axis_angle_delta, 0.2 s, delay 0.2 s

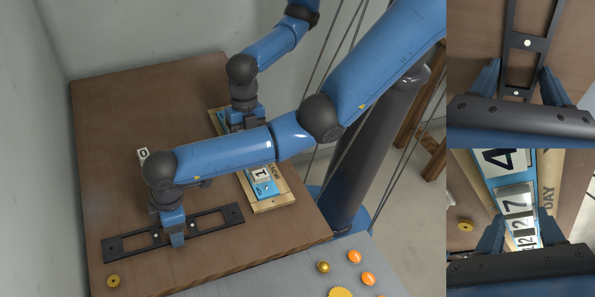R 316 -7 40, 3 30 -95, -100 8 0, 53. L 575 134 14, 0 0 -100, 9 100 0, 64. Base. Camera 640 577 782, -26 -61 -75, -92 40 0

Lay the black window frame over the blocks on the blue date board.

right position: 0.0 -0.1 0.4; rotation: 0.57 0.82 0.09 0.1
left position: -0.1 -0.1 0.3; gripper: 4.9
base: 0.0 0.0 0.0
